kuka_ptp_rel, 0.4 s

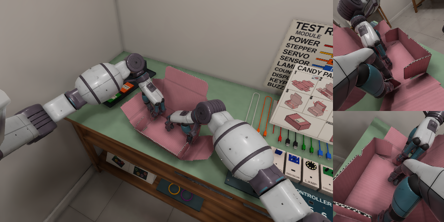R joints 70 30 -64 94 69 -60 -24, 675 39 821, 1 0 -100, 26 97 0, 91, tips 21 2 153, 30 114 154, 6 113 153. L joints 62 34 -36 82 83 -89 -71, 713 193 855, 1 -1 -100, 14 99 -1, 0, tips 22 -49 152, 32 -65 154, 6 -66 153. Torso joints 492. Base. Camera 151 -162 1558, 62 31 -72, 46 -89 1

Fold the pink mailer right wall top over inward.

R: PTP_REL {A1 -0.01, A2 0.04, A3 0.00, A4 0.09, A5 -0.03, A6 0.00, A7 0.05}
R: GRIP(88.1)
L: PTP_REL {A1 -0.56, A2 0.31, A3 0.09, A4 0.68, A5 0.00, A6 0.21, A7 0.14}
